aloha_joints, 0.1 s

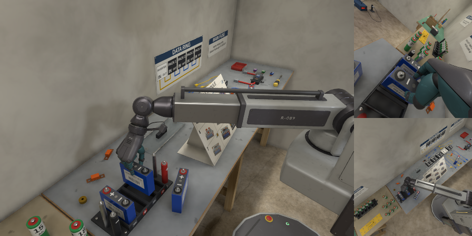R joints -45 91 193 27 -76 -61, 489 562 152, 2 -11 -99, -22 97 -11, 12, tips 15 24 121, 15 68 123, 7 32 70, -8 29 65, -17 31 57. Torso joints 698. Base. Camera -45 864 762, 61 -57 -55, -69 -72 0
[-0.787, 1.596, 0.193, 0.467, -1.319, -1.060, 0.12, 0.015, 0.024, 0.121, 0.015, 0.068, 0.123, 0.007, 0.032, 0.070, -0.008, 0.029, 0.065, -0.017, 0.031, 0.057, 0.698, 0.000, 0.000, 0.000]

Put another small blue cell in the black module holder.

[-0.788, 1.592, 0.192, 0.467, -1.312, -1.062, 0.00, 0.020, 0.062, 0.103, 0.024, 0.021, 0.101, 0.007, 0.032, 0.071, -0.008, 0.029, 0.064, -0.016, 0.031, 0.058, 0.698, 0.000, 0.000, 0.000]
